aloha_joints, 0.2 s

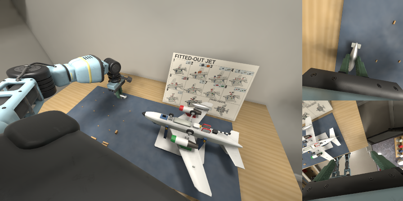R joints 142 55 -83 103 -65 115 -126, 421 -304 412, 0 0 -100, 0 -100 0, 110. L joints 98 58 -90 70 87 -76 -69, 546 479 32, 0 0 -100, -99 -13 0, 18. Torso joints 437. Base. Head 29 46. Camera 167 38 549, 61 33 -72, 48 -88 0
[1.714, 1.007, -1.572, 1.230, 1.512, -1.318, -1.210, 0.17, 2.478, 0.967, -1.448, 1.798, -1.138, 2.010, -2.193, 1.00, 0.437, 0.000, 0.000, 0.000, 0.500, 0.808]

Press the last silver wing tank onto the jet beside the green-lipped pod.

[1.716, 1.008, -1.571, 1.232, 1.512, -1.321, -1.209, 0.00, 2.478, 0.967, -1.448, 1.798, -1.138, 2.010, -2.193, 1.00, 0.437, 0.000, 0.000, 0.000, 0.499, 0.806]
